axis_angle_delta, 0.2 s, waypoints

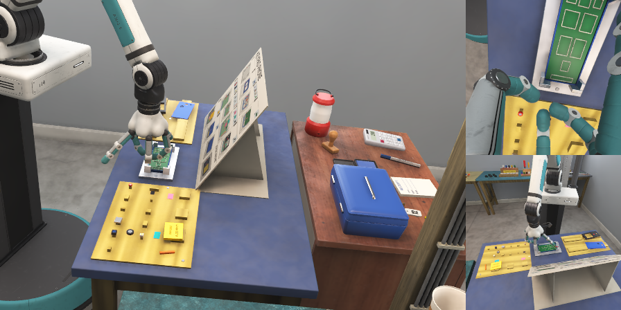R 514 -74 58, 0 0 -100, 90 -43 -1, 19, tips 0 -21 133, 112 -37 129, 9 13 133, -9 12 133, -113 -37 129. Base. Camera 1024 -1135 786, -21 84 -51, 94 31 12

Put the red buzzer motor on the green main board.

position: -0.1 -0.6 0.0; rotation: -0.01 0.01 -1.00 4.5; gripper: 1.5; thumb: 0.0 0.5 0.0; index: 0.0 0.0 0.0; middle: 0.0 0.0 -0.1; ring: 0.0 0.0 -0.1; little: 0.0 0.0 0.0
base: 0.0 0.0 0.0
